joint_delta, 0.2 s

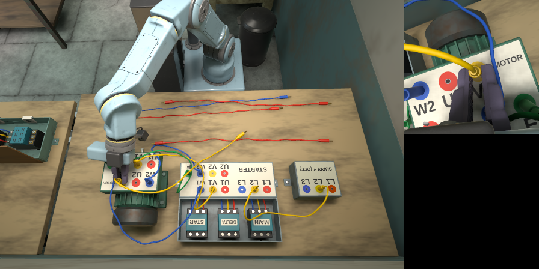R joints 118 26 1 73 4 48 -39, -212 -607 177, -13 -66 -74, -99 17 2, 10. Torso joints 291. Base. Camera 13 -753 779, -3 40 -92, 100 -1 -4

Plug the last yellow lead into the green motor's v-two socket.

R499506499506502495505490 T499
